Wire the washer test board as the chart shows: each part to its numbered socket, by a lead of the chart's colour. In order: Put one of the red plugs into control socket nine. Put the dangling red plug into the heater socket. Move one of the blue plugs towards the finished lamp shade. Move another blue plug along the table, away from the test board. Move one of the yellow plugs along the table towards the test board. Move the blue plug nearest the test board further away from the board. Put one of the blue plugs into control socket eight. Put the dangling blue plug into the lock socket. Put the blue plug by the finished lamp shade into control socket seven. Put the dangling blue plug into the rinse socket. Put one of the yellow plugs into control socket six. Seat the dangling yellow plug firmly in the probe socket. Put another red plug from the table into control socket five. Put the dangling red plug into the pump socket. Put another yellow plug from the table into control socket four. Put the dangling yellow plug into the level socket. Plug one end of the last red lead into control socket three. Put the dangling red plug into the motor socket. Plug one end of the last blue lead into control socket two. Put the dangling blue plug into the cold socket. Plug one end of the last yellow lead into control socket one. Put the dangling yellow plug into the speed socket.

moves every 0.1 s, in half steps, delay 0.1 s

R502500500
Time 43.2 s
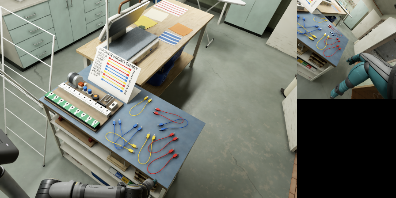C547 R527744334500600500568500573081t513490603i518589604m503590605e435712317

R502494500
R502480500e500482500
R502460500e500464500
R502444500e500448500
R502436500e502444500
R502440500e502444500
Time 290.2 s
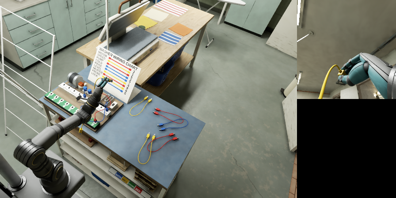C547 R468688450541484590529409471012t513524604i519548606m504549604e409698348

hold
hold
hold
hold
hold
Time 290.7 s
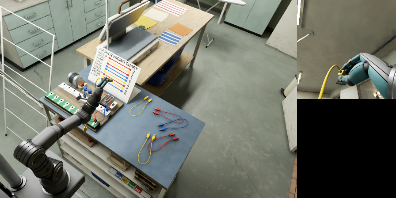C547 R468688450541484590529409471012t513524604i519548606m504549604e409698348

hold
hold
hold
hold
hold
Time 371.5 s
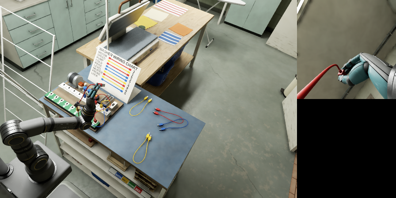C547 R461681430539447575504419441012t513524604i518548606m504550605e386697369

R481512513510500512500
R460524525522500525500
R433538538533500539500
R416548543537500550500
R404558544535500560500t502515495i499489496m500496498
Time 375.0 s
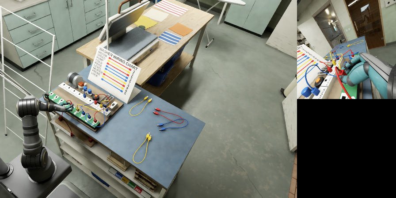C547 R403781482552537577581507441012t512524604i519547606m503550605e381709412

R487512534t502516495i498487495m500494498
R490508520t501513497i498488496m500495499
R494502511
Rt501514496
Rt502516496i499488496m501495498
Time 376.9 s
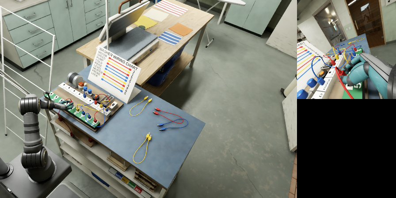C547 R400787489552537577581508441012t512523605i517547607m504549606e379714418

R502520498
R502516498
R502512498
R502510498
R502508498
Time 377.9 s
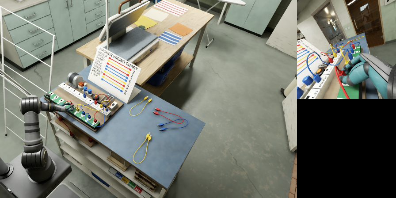C547 R400792489553537576580508441012t512523605i517547607m504549606e378717421

R499518504t504531487i498477489m500490495
R499522504t504534484i498475487m500489494
R499522504t505537482i498473486m500487494
R497524504t505538481i497472485m501486493
R497522506
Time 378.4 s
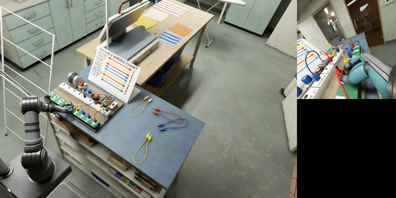C547 R400794489553536576580508441011t513524605i518547607m503549606e377719423

R496514507t504537481i497471484
R499510506m497486493
R501508504
R504506503
R502502502
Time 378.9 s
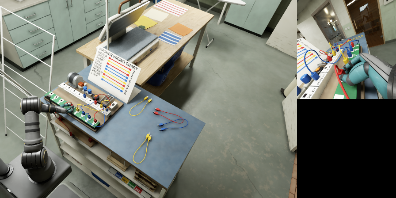C547 R400795489553536576580508440011t515525604i518547607m505549606e377720423

R504496501
R504492499
hold
hold
Rt503534484i497473485m500487493
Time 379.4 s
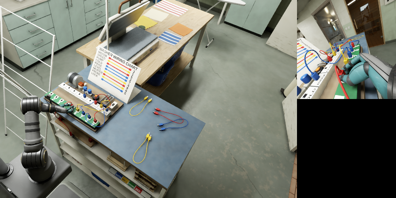C547 R400794489553537576580508441011t513524604i518547607m504549606e377719422

Rt504537482i497471484m500486493
Rt504537481
hold
Rt501520493i498485494m499493497
Rt501500500i500501500m499500500
Rt500499500m500501500
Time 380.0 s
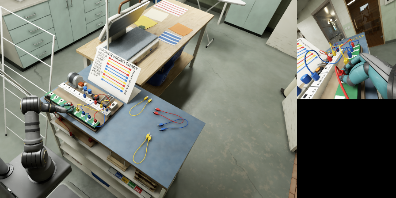C547 R400794489553537576580508441012t512523605i516547607m505549606e378719422

Rt501499500i501501500m501502500
Rt501499500i501502500m501502500
Rt501499500i500503500m500503500
Rt501495499i500512499m500508499
Rt501493500i500513499m499509500
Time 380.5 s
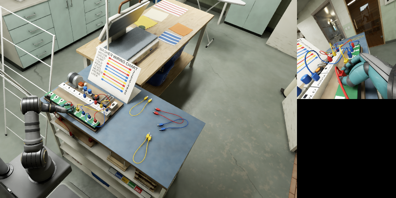C547 R400794489553537576580508441019t512520605i518550607m505552606e378718422

Rt500496500i500509499m499507500
Rt500501500m498503500
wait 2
Ri500499500
hold
R499494496
R494488487
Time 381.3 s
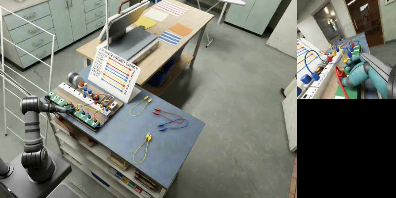C547 R400794489553537576580508441030t513518604i518561606m503560605e378718422

R486476477
R481462470
R475448462
R470440453
R461442439
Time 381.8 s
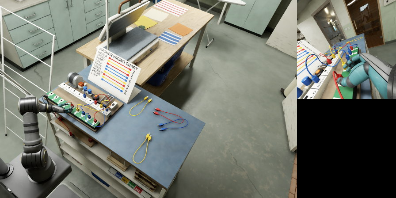C547 R397789484553537576580508441030t513518604i518560606m503560605e377714418

R450454423
R445482418497502504500
R444518420493504507500
R453562436488506510500
R464602456481508513500
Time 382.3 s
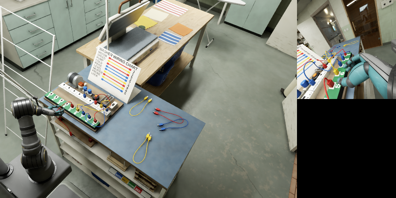C547 R387782470552539576580509441030t513518604i518560606m503560605e376708409

R472632474479508514500
R478650486477508514500
R482660488480506510500
R482664486482502509500
R483664482485496505500
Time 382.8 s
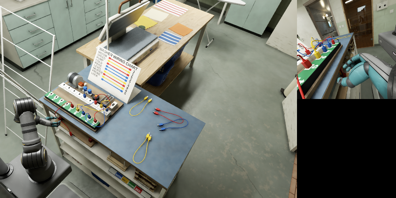C547 R381808464552552567576506435030t513518604i518560606m503560605e370720421

R481662480487490504500
R482658476487486502500
R483652474490482500500
R485634475492482500500
R488608477494482501500
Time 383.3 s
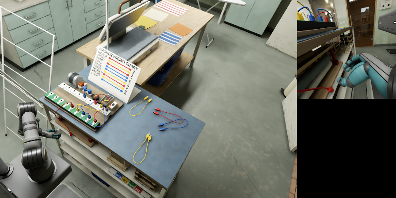C547 R376841460548559564579501439030t513518604i518560606m503560605e362744432

R491578482496486501500
R496550489498490502500
R499530494
hold
R500506498
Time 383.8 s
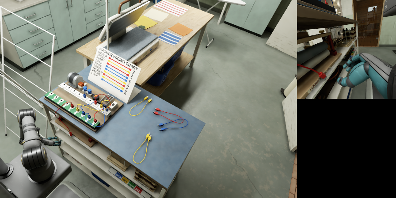C547 R374857457542561567585500447030t513518604i518560606m503560605e357757433

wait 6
R502498498
hold
hold
hold
R512498513490486498500t500498500i500503500m500503500
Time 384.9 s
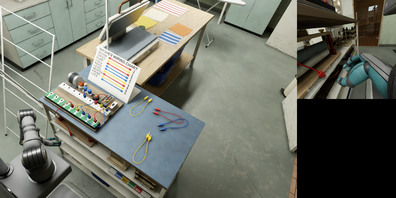C547 R374858456542561567585500447030t513518604i518560606m503560605e357758433

R525498527480470496500t500496500i500505500m500505500
R541500543469454494500t500496500
R549500552463444493500
R554500557459438492500
R556500560457436492500
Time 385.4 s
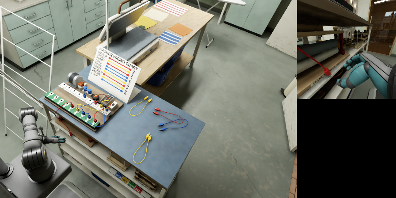C547 R380858463528571564595490470039t513514604i518565606m503565605e359755434

R554504559459438492500
R548510556463444493500
R539518550473458495500
R528528542482472497500
R518534534490484498500
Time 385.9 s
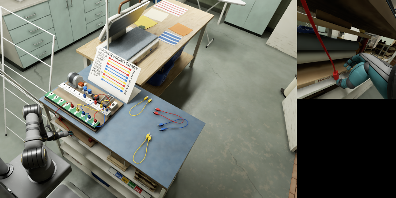C547 R388861474509585551598482512039t513514604i518565606m503565605e366749435

R509534526
R504528519
R504522513
R503514507
R503508505
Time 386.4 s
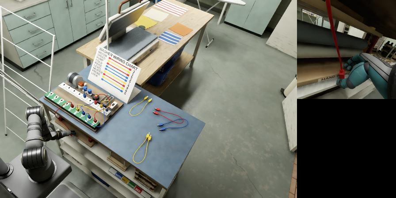C547 R390867479508587549597482517039t513514604i518565606m503565605e368755437

hold
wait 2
R500500500
R500502502
hold
R502502500
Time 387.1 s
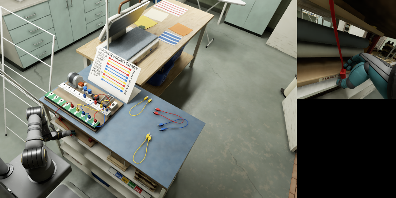C547 R390868480507587549597482517039t513514604i518565606m503565605e368756437

hold
hold
hold
Rt500504500i500496500m500497500
Rt500506500i500494500m500495500
Ri500494500m500495500
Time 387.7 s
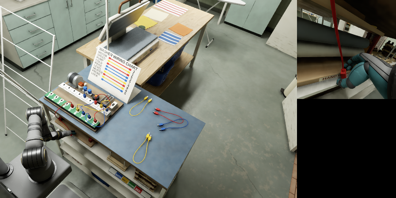C547 R390868480508587549597482517036t513516604i518563606m503564605e368757437

Rt500505500i500494500m500495500
Rt500504500i500494500m500495500
Rt500504500i500494500m500494500
Rt500504500i500493500m500494500
Rt500504500i500493500m500494500
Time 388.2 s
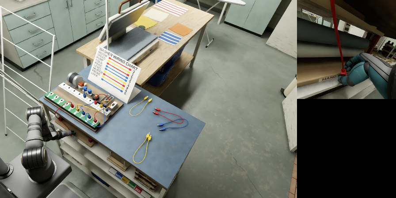C547 R390868480508587549597482517021t513522605i518554606m504559606e368756437

Rt500504500i500493500m500494500
Rt500499500i500498499m500494499
Rm500494500
Rm500494500
Rt501510498i499494499m500500499
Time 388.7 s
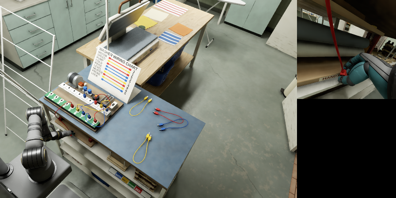C547 R390868480507587549597482517016t513522605i518549605m504551606e368757437

Rt501517495i499489497m500499498
Rt502522493i499486495m500497497
Rt502519494m500495498
Rm500495498
hold
Ri499486494
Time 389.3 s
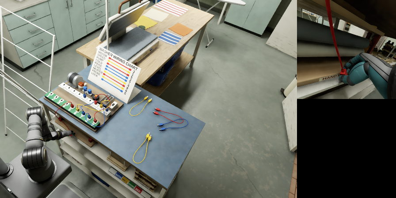C547 R390868480507587549597482517012t512525604i518549606m503551605e368757437

hold
hold
hold
R493494484
R482488468
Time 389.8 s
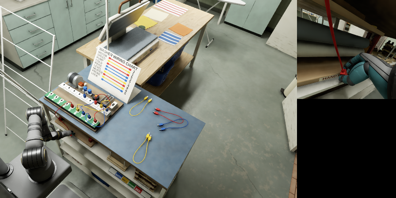C547 R390868480507587549597482517012t512525604i518548606m503551605e368757437

R471482451
R464476442502502500500
R461468441504506501500e471470484
R457456447509510504500e471466482
R456432465519520506500e476450479
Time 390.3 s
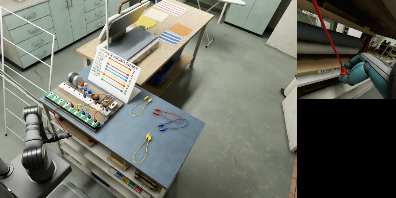C547 R385865471508586550597482516012t512525604i518548606m503551605e364753435

R456408483531532510500
R455382501540542512500
R455364512544548513500
R458352516545548511500
R464344517541546510500
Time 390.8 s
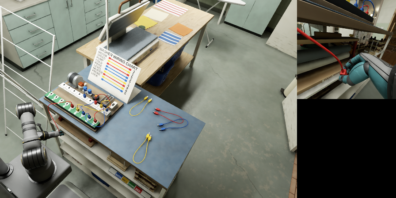C547 R375846468514575564599488492012t512525604i518548606m503551605e361740431

R472340519535544507500
R481338523527542505500
R492338529522538502500
R505338538516536501500
R519342547510532500500
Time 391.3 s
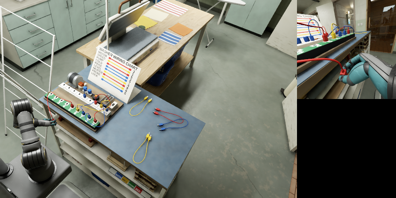C547 R370814472532560573592498461012t512525604i518548606m503551605e365722422

R532344555506528501500
R545350560504524501500
R555354564502520500500t504518494i498485494m500496498
R561362561502518500500
R562372559500514500500
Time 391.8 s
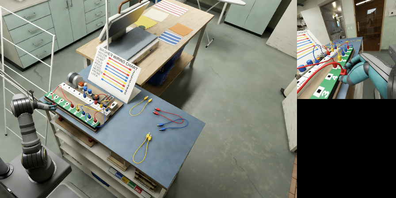C547 R376783483545557569583501444012t512525604i517548606m503551605e372712414

R554394547
R544416537500506500500
R530444524m500498500
R522464514502502500500
R513480509
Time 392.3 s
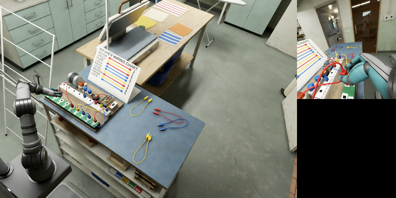C547 R386762492550558565579501438012t513525605i515549606m503550604e377710412

hold
hold
hold
Rt501518494i502484493
hold
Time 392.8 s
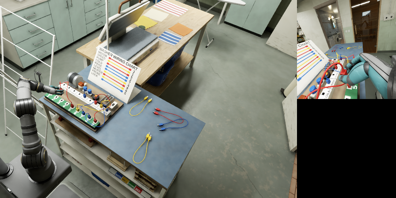C547 R388760493550557565579502438012t513525605i515549606m503550605e377709412

hold
hold
hold
hold
Rt505518494i498486494m500496498
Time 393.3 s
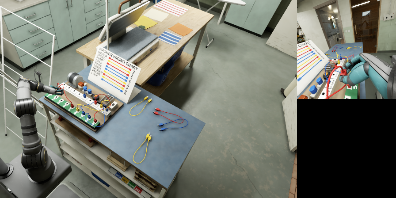C547 R388760493550557565579502438012t510525604i519547605m503552606e377709412

hold
hold
B506505502
B516513504
B524518506
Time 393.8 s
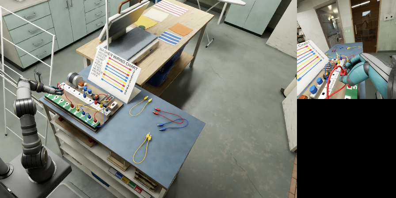C547 R387759493550557566579502439012t511524604i520547605m503551605e377709413

B522517506
B512509503
hold
Rt505519494
hold
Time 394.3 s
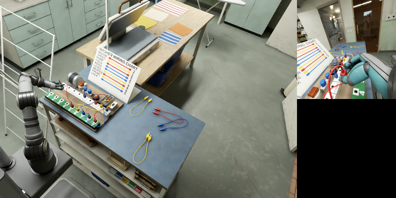C547 R385760504549557566580502440012t511524604i520547605m503551605e376709422

hold
hold
hold
hold
R513510529500502500500
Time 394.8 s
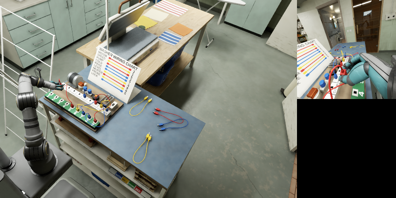C547 R385760503549557566580502440012t512524605i520547605m503551605e375709422

R525522562500504500500t505519494i497485493
R538538599500506502500
R544548617500506502500
R543558614
R540564599500500500500
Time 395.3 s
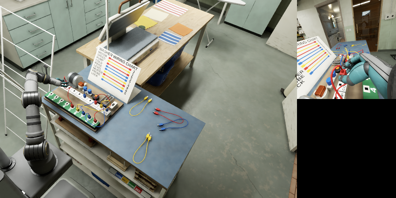C547 R390766518551558564577502437012t513524605i521547605m503551605e375718432

R527566569
R518564542
R510556520
R505546507
R502532500
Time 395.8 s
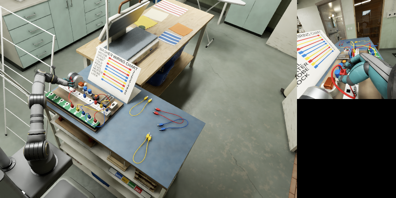C547 R394778530551558564577502437012t513524605i521547605m503551605e374735443

R502518500502498500500
hold
hold
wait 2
R502508500501500506500
R502516502502502513500
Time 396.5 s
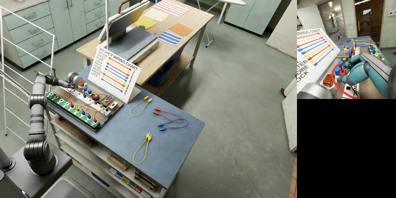C547 R395781531550557565578502437012t513524605i521547605m503551605e374736444

R503526505503502517500
R503530507503502517500
R503530505501502515500
R504528503
R502526500
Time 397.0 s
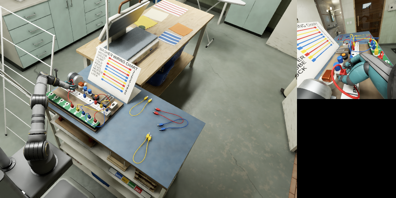C547 R395786532546561565577510437012t513524605i521547605m503551605e376737445

R502520500t501520493i496488495m501494497
R502514500
hold
hold
hold
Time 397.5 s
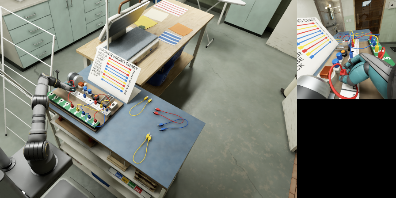C547 R395790532545562565576512436012t512524604i519547606m504551605e376739446

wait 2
R500502498504500501500
R499504496504502499500
R500506490507502497500
R501504486
R501502482
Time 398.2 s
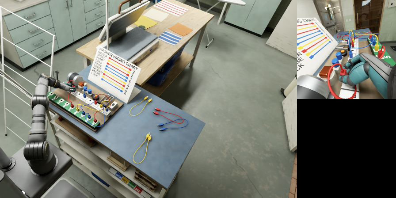C547 R394791531545560566576512436012t512524604i519547606m504551605e376739445

R500500480
R500500480
R500502482500500500500
R502502490
R502502498
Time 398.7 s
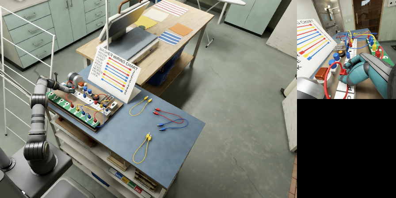C547 R394791528546559567576513436012t513524605i519548606m504551604e376734444

R502502509
R502502513
R501502515
R502502513
R502502511
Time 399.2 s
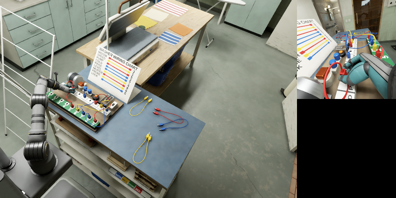C547 R394791529546559567576513436012t513524604i519548606m504551604e376736444

hold
hold
hold
hold
R497500493
R494500487500500498500
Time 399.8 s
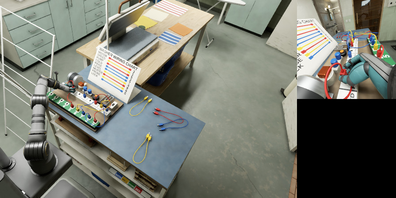C547 R394791530546559566576513436012t512525604i519548606m504551605e376737445

R488500479
R487498475
R485498473500500498500
R483500470498500498500
R483500472
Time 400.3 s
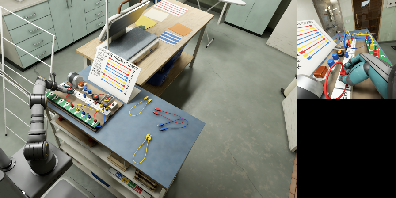C547 R391791526547558567576512436012t513525604i519548606m504551604e375734443

R484502477498500498500
R489500484
hold
R502500500
R508500510
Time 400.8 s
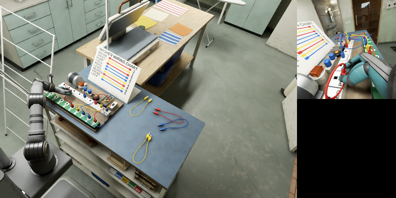C547 R389791523547558566577510436012t512525604i519548606m504551604e374732442

R513498517
R517498520
R518498522
R520498522
R518498522
